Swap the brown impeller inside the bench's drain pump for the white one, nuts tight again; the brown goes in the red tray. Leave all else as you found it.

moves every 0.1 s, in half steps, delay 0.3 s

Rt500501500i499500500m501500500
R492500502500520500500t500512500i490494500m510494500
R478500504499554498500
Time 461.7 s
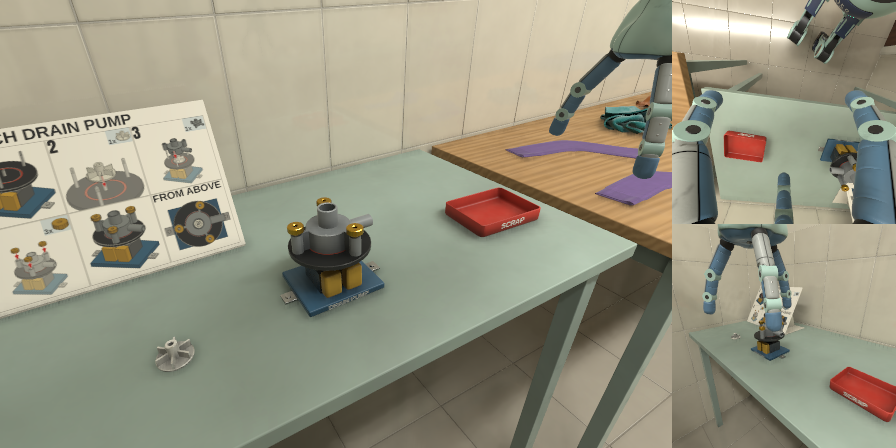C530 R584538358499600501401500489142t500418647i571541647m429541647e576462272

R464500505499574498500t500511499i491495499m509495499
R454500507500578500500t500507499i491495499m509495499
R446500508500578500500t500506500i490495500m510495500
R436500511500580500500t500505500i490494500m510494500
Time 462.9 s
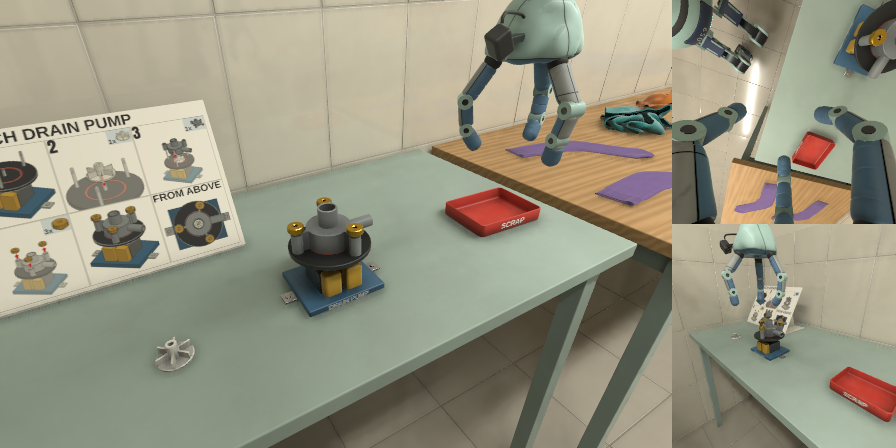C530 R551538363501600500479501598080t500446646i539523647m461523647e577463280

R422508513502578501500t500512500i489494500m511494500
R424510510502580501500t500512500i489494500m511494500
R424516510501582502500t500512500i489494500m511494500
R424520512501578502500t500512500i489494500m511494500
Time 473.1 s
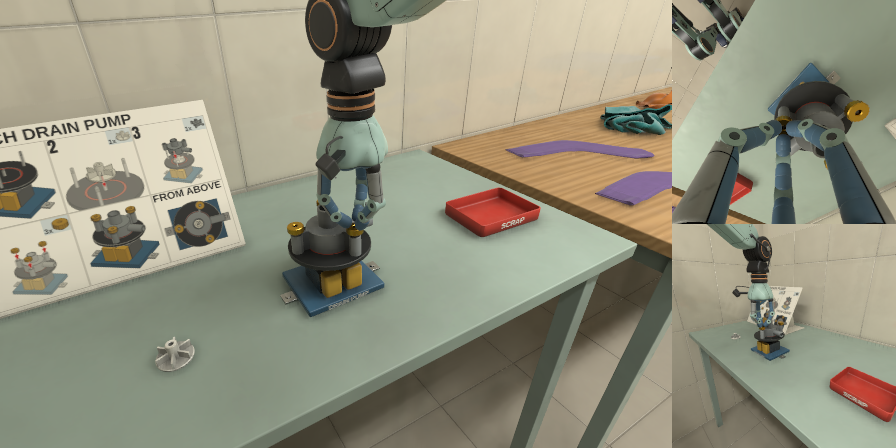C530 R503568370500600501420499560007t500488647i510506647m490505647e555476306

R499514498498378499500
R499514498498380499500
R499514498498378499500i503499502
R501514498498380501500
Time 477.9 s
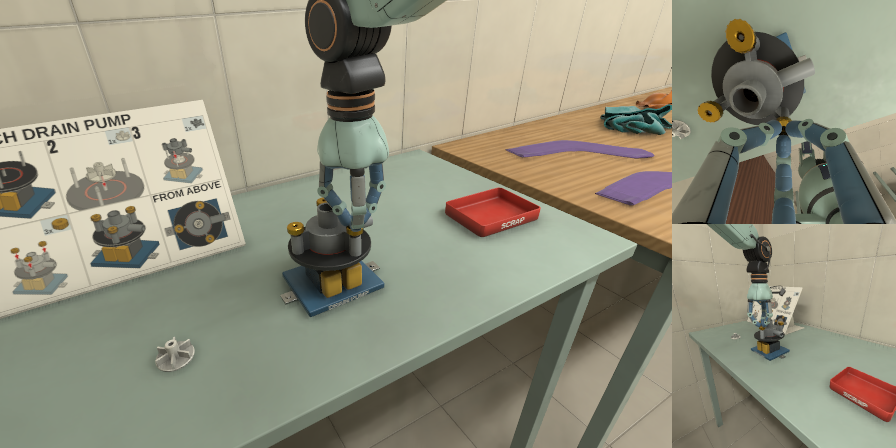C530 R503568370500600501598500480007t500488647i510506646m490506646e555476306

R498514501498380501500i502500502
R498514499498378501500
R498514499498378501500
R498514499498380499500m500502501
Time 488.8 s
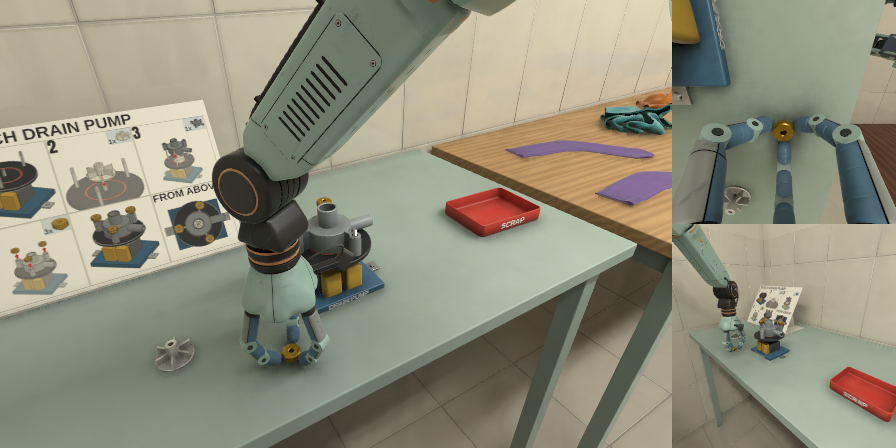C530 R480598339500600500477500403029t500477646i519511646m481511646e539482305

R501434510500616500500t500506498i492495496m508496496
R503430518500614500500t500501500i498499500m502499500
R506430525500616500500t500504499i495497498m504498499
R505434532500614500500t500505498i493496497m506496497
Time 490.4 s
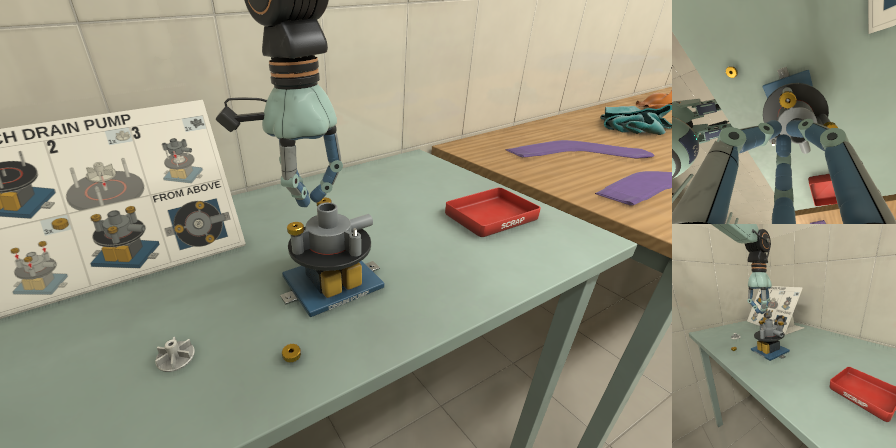C530 R488558376500600499554501584007t500488647i510506646m490505646e546483312

R510504549502612499500
R509508537502612499500
R506512525502614499500
R502518512502614499500
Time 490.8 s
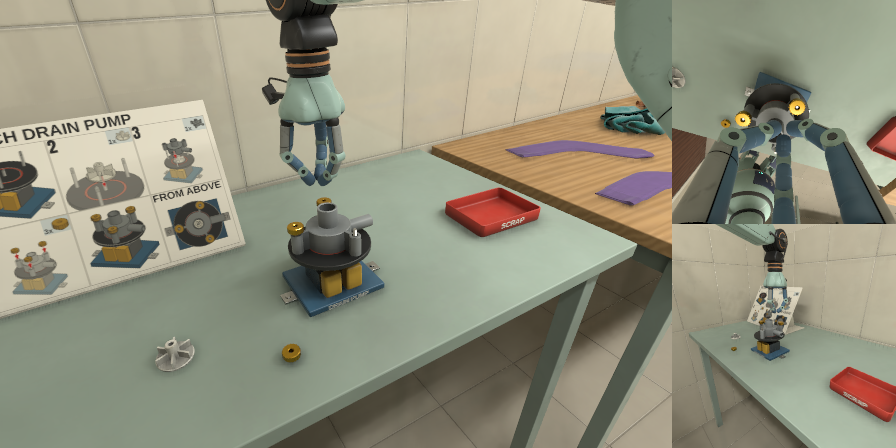C530 R490558389500600499599500513007t500488647i510506646m490505646e543491321

R501516502502590499500
R499508498502542499500
R499500498500512500500
hold
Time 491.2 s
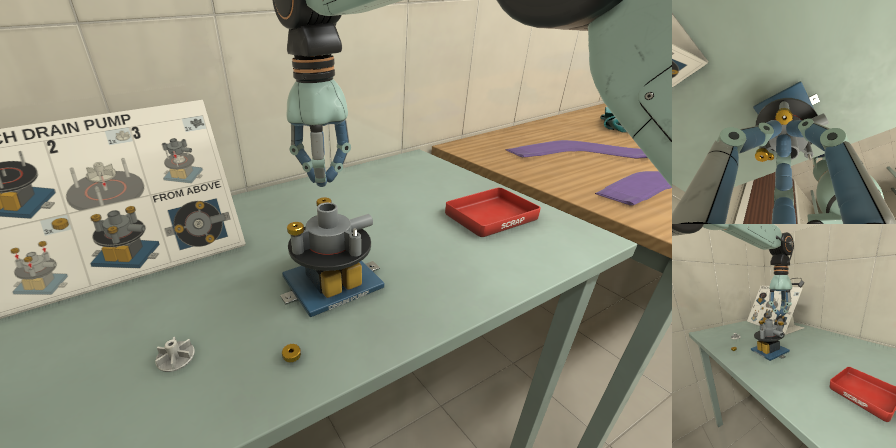C530 R491561393500600500579500439007t500488647i510506646m490505646e543494323

hold
hold
R500518500
R499536498
R499540498
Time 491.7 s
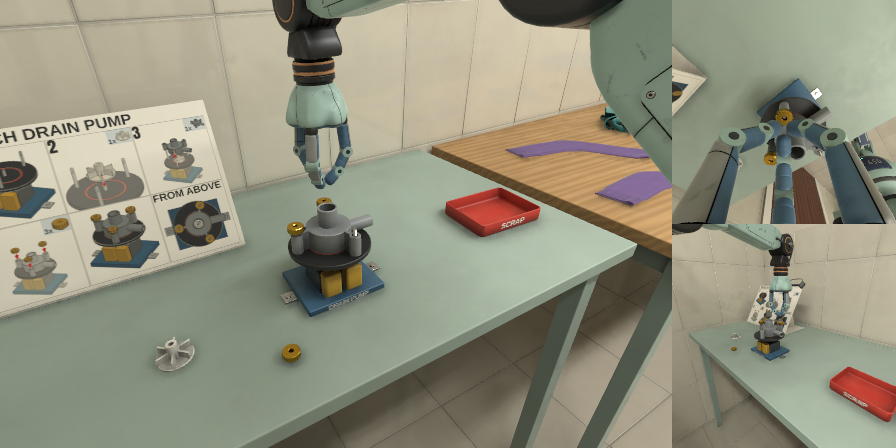C530 R491561392499600500576500434007t500488647i510506646m490505646e543494323

R500534500500492500500
R502520499500450500500
R500512500500406500500
R498510501500384500500m500502502
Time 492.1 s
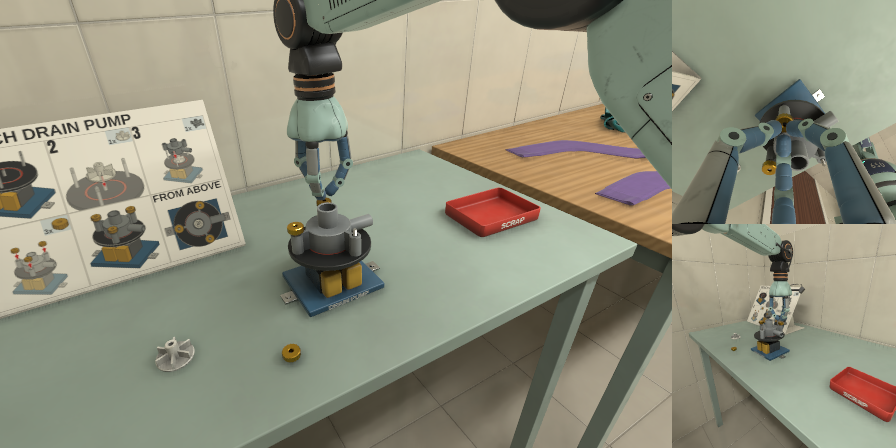C530 R491567392500600500576500435007t500488647i510506646m490505646e542494323

R498510501498382501500i502500502m500503502
R501512502498378501500
R499512502500380500500m499504502
R498512501500378500500i503500502
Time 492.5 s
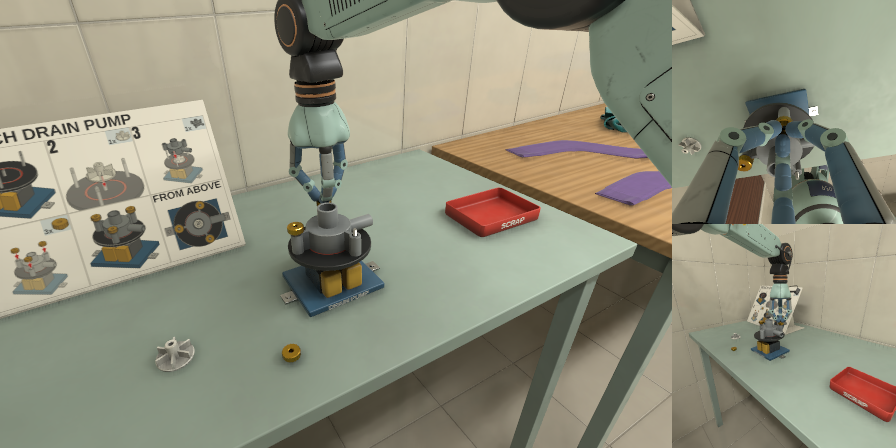C530 R491568392500600500600500498007t500488647i509507646m490504646e542494323

R498512501498380499500
R498512501498380499500i504499502m499505502
R498512501498378501500
R498512501498380501500i505499502
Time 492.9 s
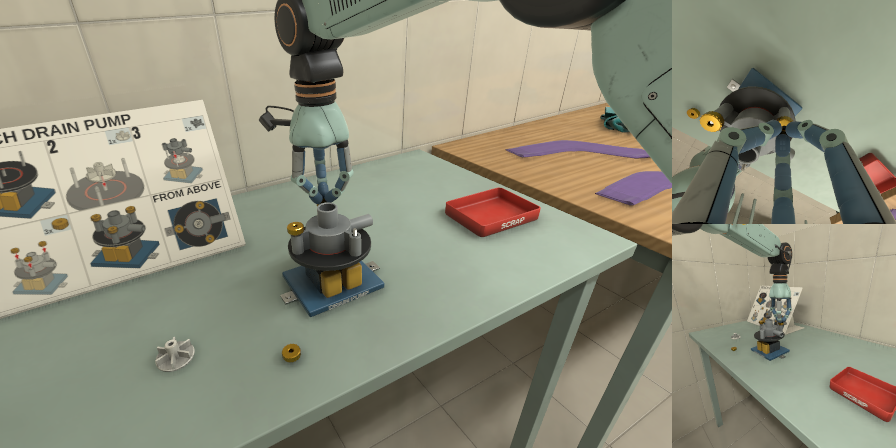C530 R491568392500600501564500577007t500488647i509507646m490504646e542494323

R498512501498382499500m499505502
R498512501498378499500i506499502m499506502
R498512501498380501500
R498512499498380501500
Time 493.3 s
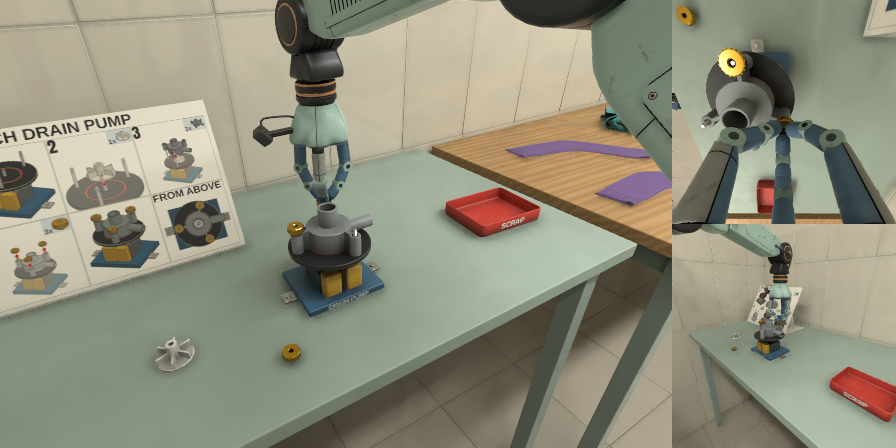C530 R491568392500600501479499598006t500488647i508506646m490504646e543494323

R498512499498380499500i507500502m499507502
R498512499498378499500i507500503
R498512499498380499500
R499512498498382499500m498508503
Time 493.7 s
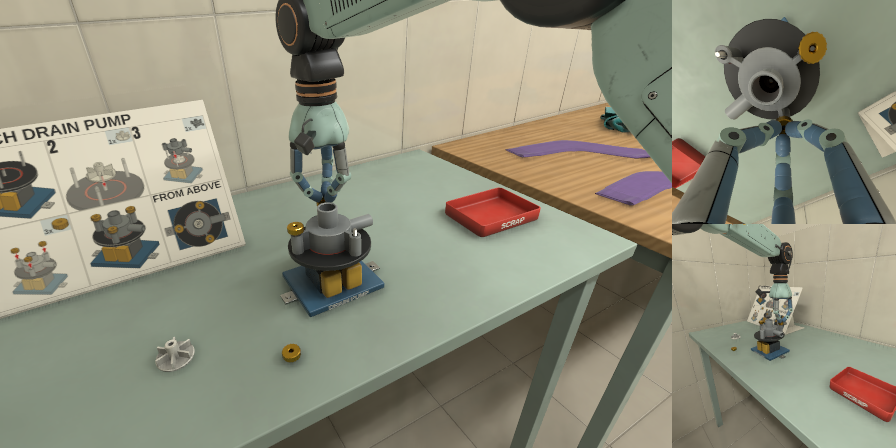C530 R491568393499600501411499546006t500488647i509506646m490505646e543494323

R499512498498378499500i507500503
R499512498498380499500i508501503
R499512498499382498500m497508503
R499512498500378500500
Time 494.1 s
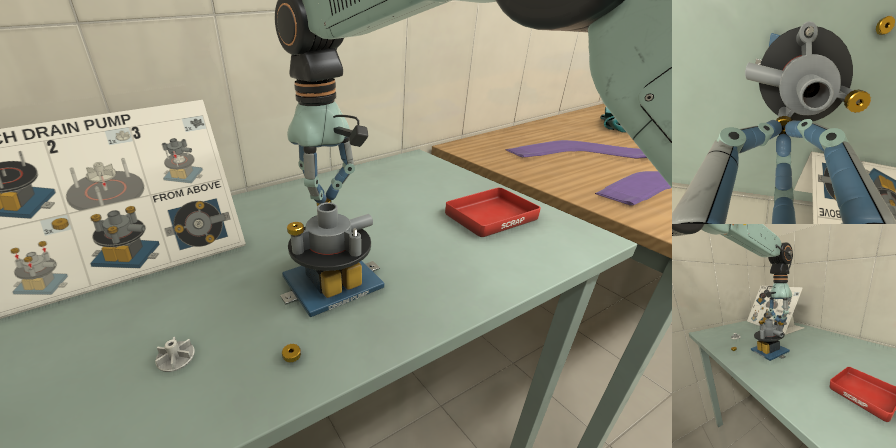C530 R491568393499600500409500458006t500488647i509505646m491505646e542494323

R501512498498380499500
R501512498498380499500m496508503
R502510499498388499500
R502502499500432500500i508502504
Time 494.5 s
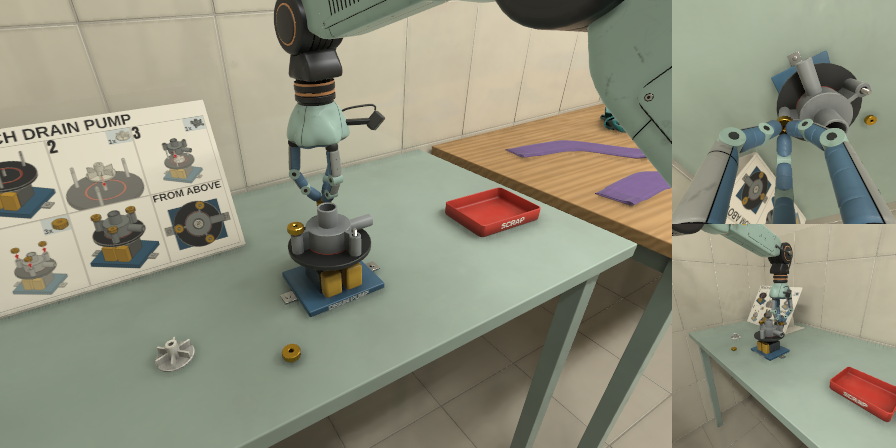C530 R491568392499600501476500403007t500488647i510505646m491506646e542494323

R500494500500484500500m495507504
R500492500500544500500m496504503
R500496500500592500500i499501500m501496499
R500498500502614499500i494500497m502494497
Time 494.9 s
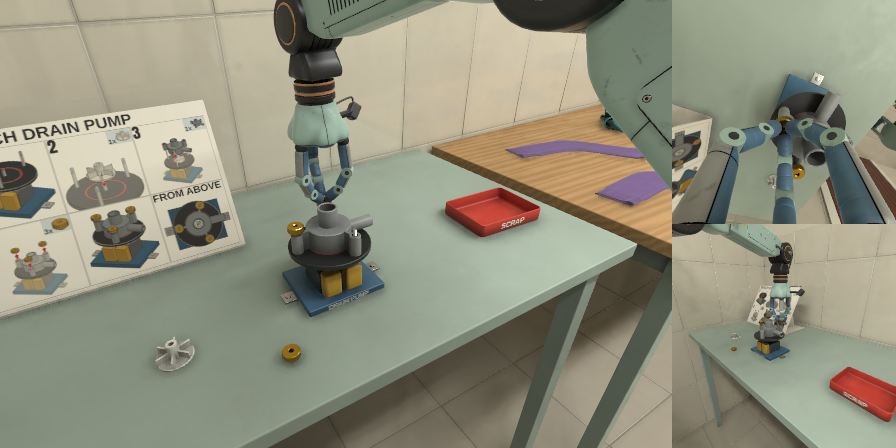C530 R491568392500600500538500407011t500488647i512505647m489511648e543494323

R500500500501620498500m503494497
R500500500500618500500i496499498
R500500500500620500500i498499499
R500500500500618500500
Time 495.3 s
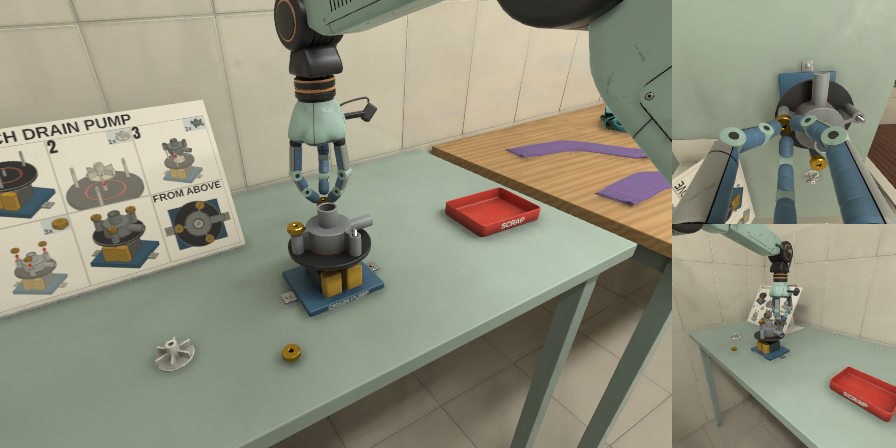C530 R491567392500600500471500404011t500488647i513507648m489508647e542494323

R500500500500618500500
R500500500500618500500
R500500500502618499500
R500500500502618499500
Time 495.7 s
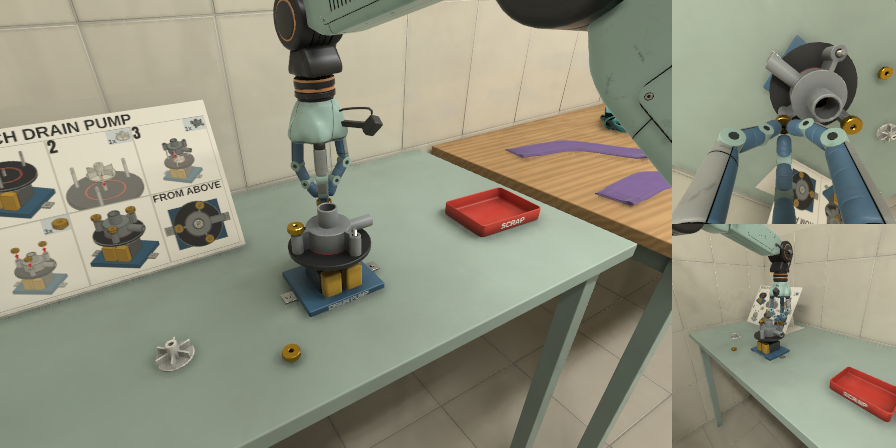C530 R491567392500600500407500463008t500488647i511506647m490506647e543494323

R500500500500618500500
R500500500500618500500
R500500500500618500500
R500500500500620500500
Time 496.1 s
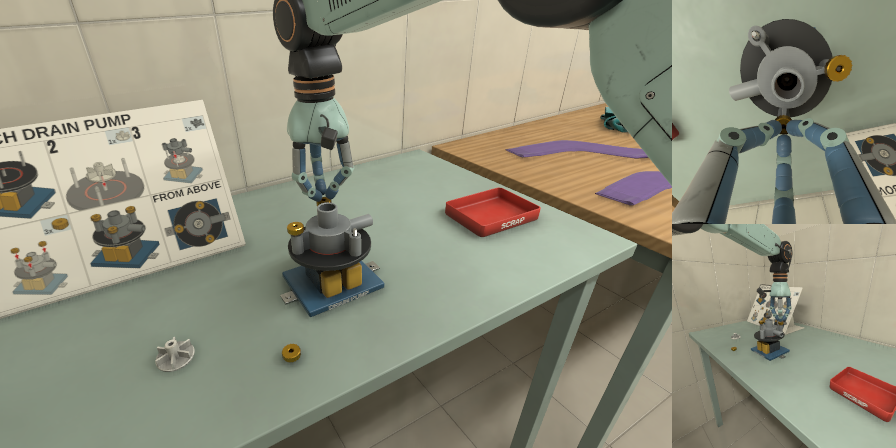C530 R491567392500600500413500550008t500488647i511506647m490506647e543494323

R500500500500618500500
R500500500502616499500
R500500500502618499500
R500500500500618500500
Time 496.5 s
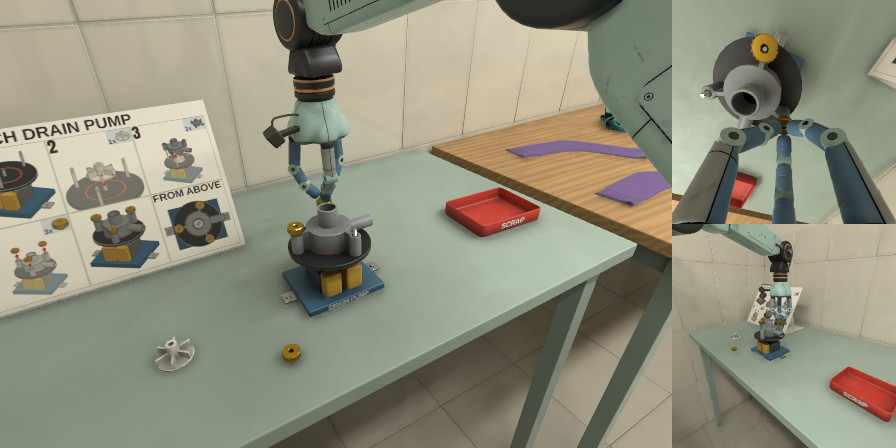C530 R491567392500600500485500599008t500488647i511506647m490506647e542494323

R500500500500620500500
R500500500502618499500
R500500500502620499500
R500500500500620500500
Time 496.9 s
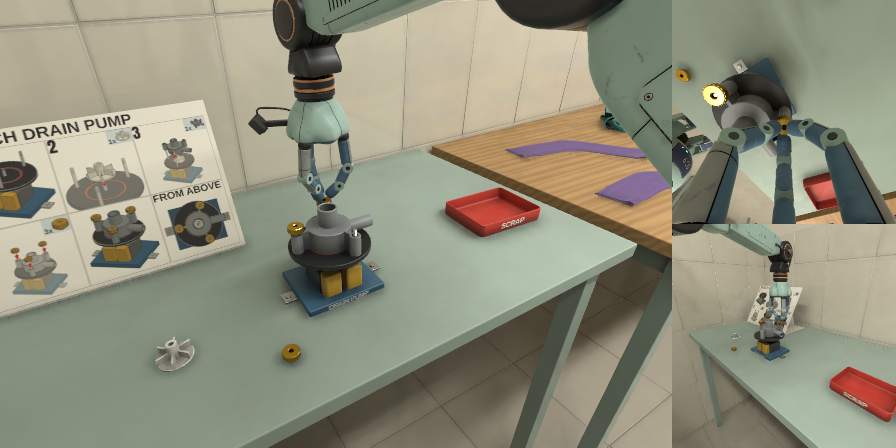C530 R491567392500600500567500574008t500488647i511506647m490506647e542494323

R500500500500618500500
R500500500502618499500
R500500500502612499500
R500500500500568500500
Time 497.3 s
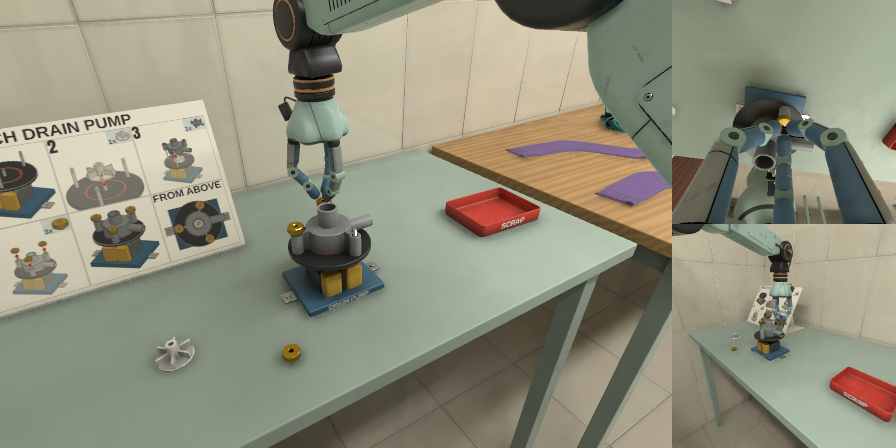C530 R491567392500600500600500494008t500488647i511506647m490506647e542494323

R500500500500522500500
hold
R500500500500500500500
R500502500
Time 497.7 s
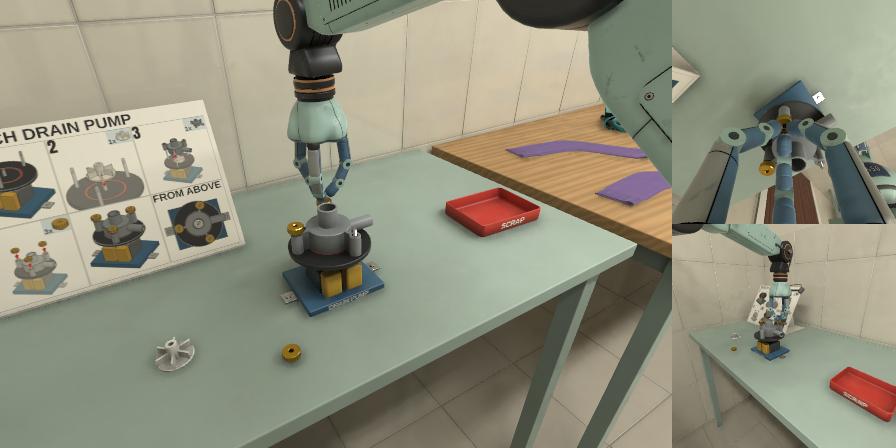C530 R491567392500600500576500435008t500488647i511506647m490506647e543494323

R502512499
R502520499500492500500
R500514500500450500500
R500512500499406498500
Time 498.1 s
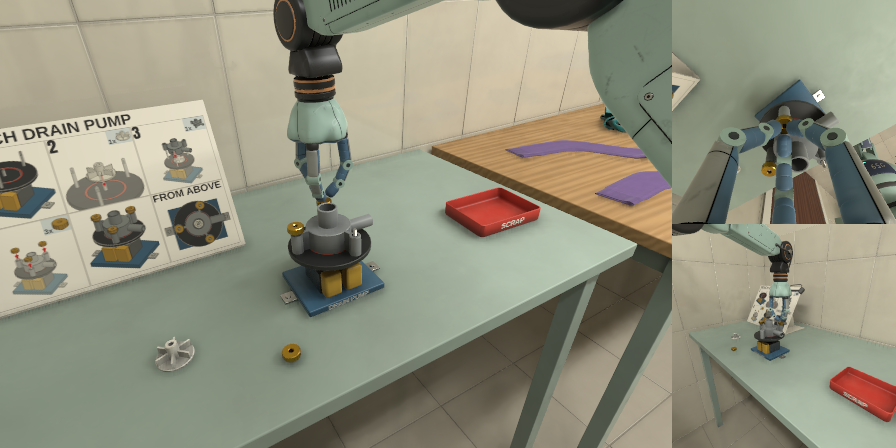C530 R491568392500600500576500435008t500488647i511506647m490506647e543494323

R498512501498386499500
R498512501498380501500i501500501m501502501
R498512501498378501500
R498512501498380501500
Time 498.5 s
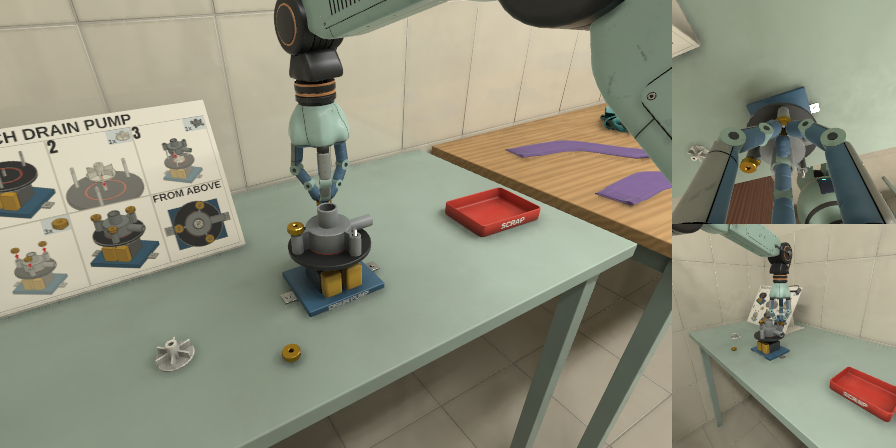C530 R491568392500600500599500487008t500488647i510506646m489505646e542494323

R498512501498380501500i501500502
R498512501498378501500
R498512499498378501500m502502500
R499512498498380499500i502499502
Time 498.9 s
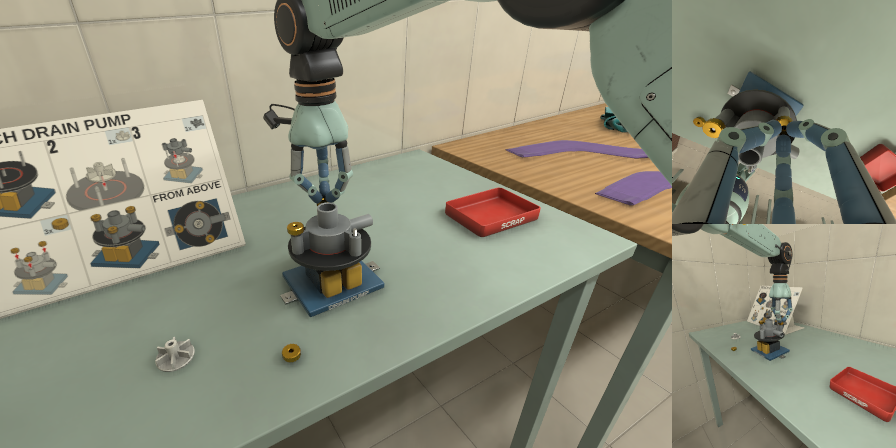C530 R491568392500600501572500569008t500488647i510507646m489506647e543494323

R499512498498380499500
R499512498498380499500i503499502
R499512498498380499500i504499502m503500499
R499512498498380499500
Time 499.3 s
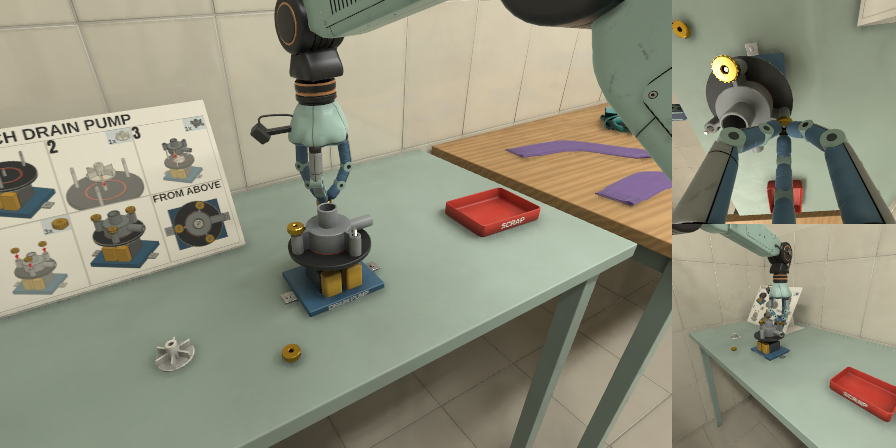C530 R491568392500600501490499600008t500488647i509507646m489507647e543494323

R499512498498380499500
R499512498498380499500i505499502m504500499
R501512498498378499500
R501512498498378499500i506499502m504499498
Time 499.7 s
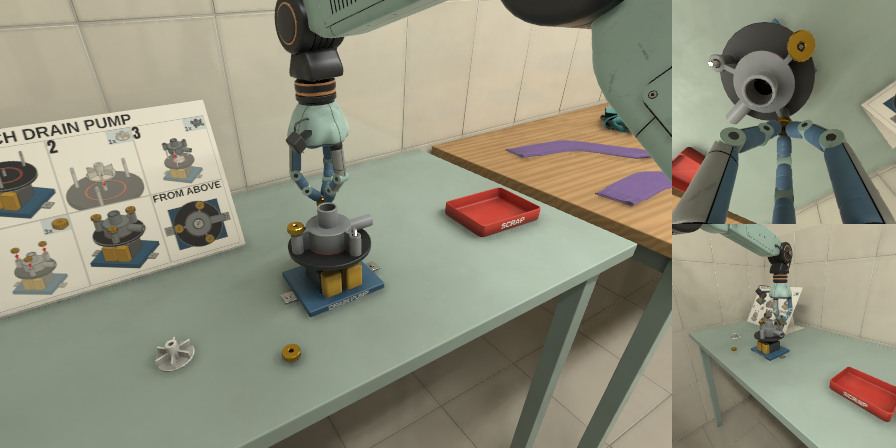C530 R491568392499600501423499564008t500488647i509506646m488507647e543494323

R502512499499380498500
R502512499499380498500i507499503m505499498
R502512499499380498500
R502512499498380499500m505498498
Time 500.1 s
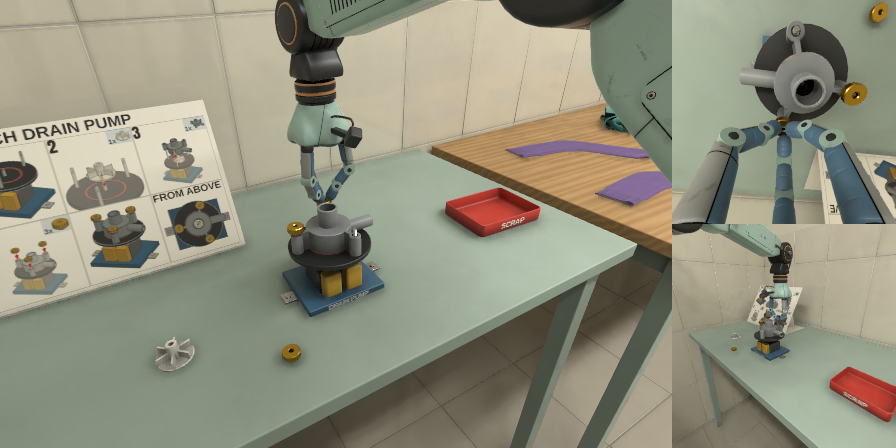C530 R491568392499600500402499480008t500488647i509506646m489507647e543494323

R502512499498378499500t500501500i507500503
R500512500499380498500i508500503
R501512502500380500500m505498497
R501510502498388501500
